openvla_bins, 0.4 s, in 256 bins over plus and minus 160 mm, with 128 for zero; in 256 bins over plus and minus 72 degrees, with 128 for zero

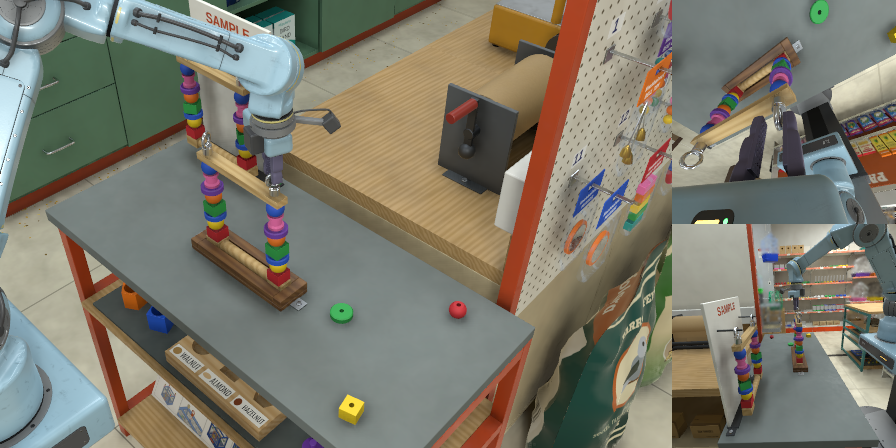R -97 -79 1155, -2 76 65, 46 58 -67, 20. Camera 963, 2 -76 -65

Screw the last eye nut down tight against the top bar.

128 122 124 129 74 82 71
